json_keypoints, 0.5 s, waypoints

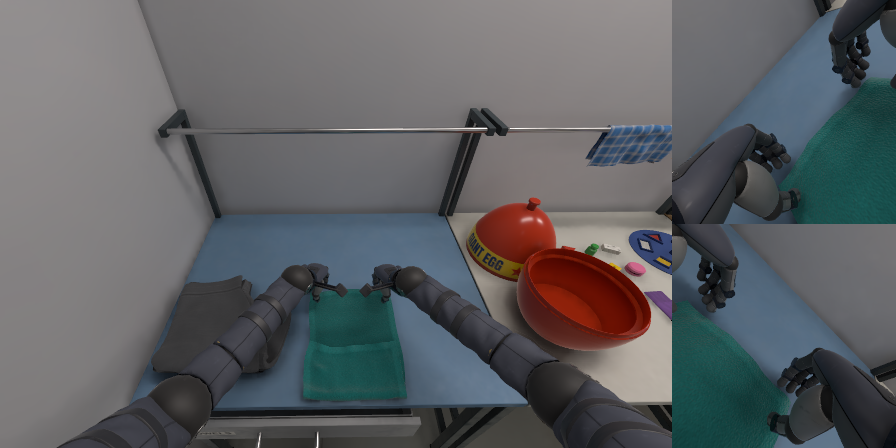R 635 -133 822, 4 1 -100, 97 22 4, 33, tips 15 23 125, 21 71 126, 4 71 125, -13 72 122, -28 74 109. L 639 47 822, 4 -1 -100, -96 26 -4, 33, tips 14 -23 125, 21 -71 125, 4 -71 126, -13 -72 122, -28 -74 109. Base. Head 0 42. Camera 133 0 1548, 74 0 -67, 0 -100 0
{"right": {"points": [631.0, -133.6, 942.2, 609.4, -138.9, 821.3, 661.5, -127.0, 823.3], "thumb": [14.8, 22.7, 124.7], "index": [20.9, 71.3, 125.5], "middle": [3.7, 71.1, 125.3], "ring": [-12.7, 71.8, 121.9], "little": [-27.8, 73.7, 109.4]}, "left": {"points": [634.1, 47.9, 941.4, 613.0, 53.9, 820.5, 664.5, 40.1, 822.6], "thumb": [14.5, -22.6, 124.6], "index": [20.7, -70.9, 125.3], "middle": [4.0, -71.0, 125.6], "ring": [-12.5, -71.7, 121.8], "little": [-27.8, -73.6, 109.3]}, "base": [0.0, 0.0, 0.000], "head": [0.000, 0.734]}

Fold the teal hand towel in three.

{"right": {"points": [645.3, -142.3, 921.8, 620.7, -147.8, 801.3, 674.3, -135.5, 802.3], "thumb": [14.9, 22.4, 124.7], "index": [20.9, 72.3, 125.5], "middle": [3.7, 71.6, 125.3], "ring": [-12.7, 72.8, 121.9], "little": [-27.8, 73.8, 109.4]}, "left": {"points": [635.4, 59.5, 920.5, 610.7, 65.8, 800.0, 664.0, 51.4, 801.0], "thumb": [15.3, -21.4, 124.5], "index": [20.6, -71.5, 125.3], "middle": [4.0, -72.0, 125.6], "ring": [-12.5, -72.7, 121.8], "little": [-27.7, -74.1, 109.3]}}
